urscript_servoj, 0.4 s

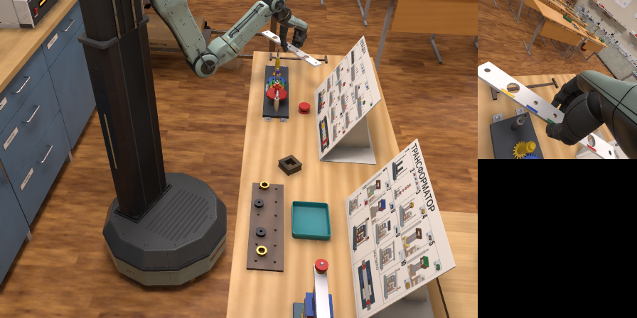R joints -57 16 111 4 -90 -5, 356 495 140, 0 1 -100, 44 90 1, 30, tips 20 31 148, 30 80 150, 7 80 150, -14 52 68. Torso joints 681. Base. Camera 983 -1142 1053, -35 66 -66, 88 48 2
servoj([-1.0027, 0.2759, 1.9361, 0.0694, -1.5631, -0.0832])
rq_move(189)
set_thumb([0.020, 0.031, 0.148])
set_index([0.030, 0.080, 0.150])
set_middle([0.007, 0.080, 0.150])
set_ring([-0.014, 0.052, 0.068])
set_torso([0.681])
set_base([0.000, 0.000, 0.0000])

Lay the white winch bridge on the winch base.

servoj([-1.0063, 0.1653, 2.0989, -0.1224, -1.6260, 0.1518])
rq_move(222)
set_thumb([0.023, 0.060, 0.139])
set_index([0.029, 0.065, 0.146])
set_middle([0.007, 0.066, 0.145])
set_base([0.000, 0.000, -0.0005])
